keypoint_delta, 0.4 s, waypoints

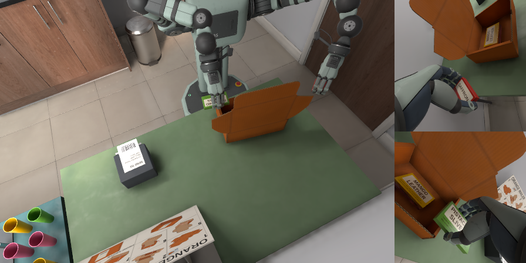R 17 691 548, 0 100 0, 22 0 -98, 49, tips 13 8 105, 17 70 105, 4 70 105, -11 69 102. L 384 689 587, 0 100 -1, 48 1 88, 52, tips 13 -7 105, 18 -72 105, 4 -72 106, -11 -72 102. Base. Camera 821, -7 86 51, 100 9 0

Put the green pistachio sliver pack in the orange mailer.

R607513489503501482496500512t500523496i500489499m499493499r500497500 L500500500494500488508500513t501477497i499513499m500507499r500503500 B500500500
